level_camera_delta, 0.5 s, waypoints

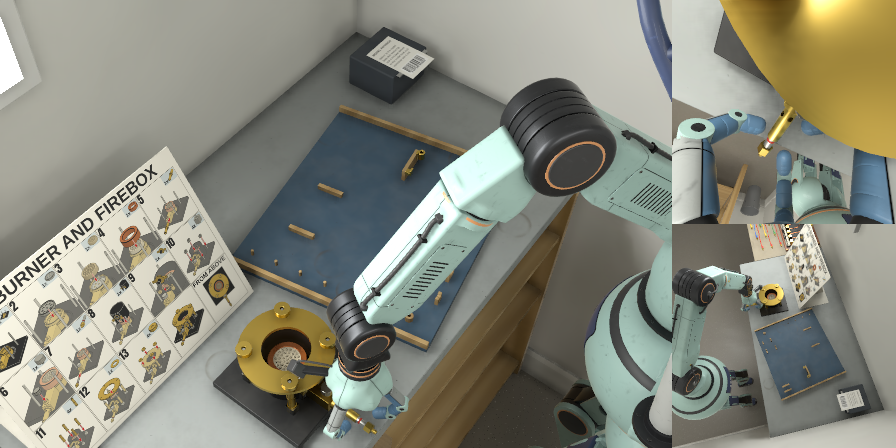R 30 1206 598, 0 100 -1, 61 0 79, 43, tips 0 -30 133, 25 15 133, -26 15 133. Base. Camera 1229, 0 78 62, 100 0 0

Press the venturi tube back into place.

R500466500500499500501t500501500i501500500m500500500
